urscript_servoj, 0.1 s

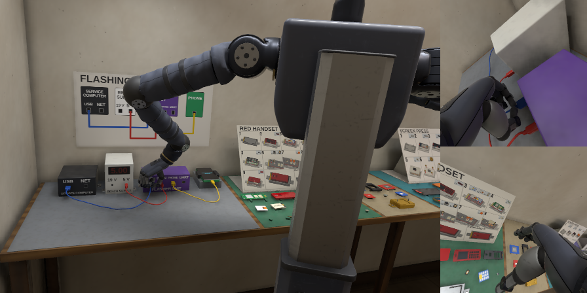R joints 71 44 -77 125 -137 89 -104, 492 -130 1116, 0 0 -100, 100 0 0, 96, tips 15 -12 123, 21 106 124, 4 106 125, -13 107 122, -28 104 102. L joints -4 71 -39 93 36 -80 150, 275 573 832, 3 2 -100, 47 -88 0, 0, tips 18 -38 107, 19 -53 108, 7 -43 74, -10 -40 66, -21 -39 59. Torso joints 852. Base. Camera -783 142 1341, 95 15 -27, 18 -98 8
servoj([1.2353, 0.7752, -1.3372, 2.1846, -2.3976, 1.5567, -1.8090]) # right
rq_move(0) # right
set_thumb([0.015, -0.012, 0.123]) # right
set_index([0.021, 0.106, 0.124]) # right
set_middle([0.004, 0.106, 0.125]) # right
set_ring([-0.013, 0.107, 0.122]) # right
set_little([-0.028, 0.104, 0.102]) # right
servoj([-0.0725, 1.2308, -0.6817, 1.6251, 0.6273, -1.3963, 2.6096]) # left
rq_move(255) # left
set_thumb([0.018, -0.038, 0.107]) # left
set_index([0.019, -0.053, 0.108]) # left
set_middle([0.007, -0.043, 0.074]) # left
set_ring([-0.010, -0.040, 0.066]) # left
set_little([-0.021, -0.039, 0.059]) # left
set_torso([0.852])
set_base([0.000, 0.000, 0.0000])

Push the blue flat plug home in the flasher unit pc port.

servoj([-0.0721, 1.2301, -0.6818, 1.6243, 0.6270, -1.3966, 2.6090]) # left
rq_move(254) # left
set_thumb([0.018, -0.043, 0.103]) # left
set_index([0.020, -0.047, 0.105]) # left
set_middle([0.007, -0.043, 0.071]) # left
set_ring([-0.010, -0.040, 0.063]) # left
set_little([-0.021, -0.039, 0.057]) # left
set_base([0.000, 0.000, -0.0006])
